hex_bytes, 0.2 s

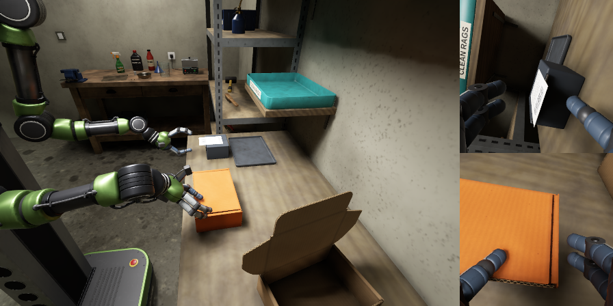R -81 500 470, 71 69 13, 34 -18 -92, 67, tips 0 -43 145, 12 42 146, -12 42 147. L -188 503 867, 99 8 11, -6 98 -20, 67, tips 0 43 145, 12 -42 147, -12 -42 146. Base. Camera 599, 1 55 84, 100 -1 0

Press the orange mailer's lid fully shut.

7EE7FC8197DC7B580475580080080080080080080080080073C8568677F27CC92A75D800800800800800800800800800800800800
